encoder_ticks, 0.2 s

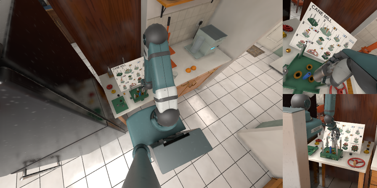R joints 8 48 139 -42 5, 439 -33 191, -2 5 -100, 98 -20 -3, 41, tips 15 19 124, 24 74 126, 7 74 125. Torso joints 936. Base. Camera -2 151 1006, 41 -15 -90, -35 -94 0
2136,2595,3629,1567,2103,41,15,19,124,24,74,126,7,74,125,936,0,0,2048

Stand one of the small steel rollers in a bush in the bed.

2136,2633,3614,1544,2103,25,17,47,116,22,58,122,7,61,121,936,0,0,2048
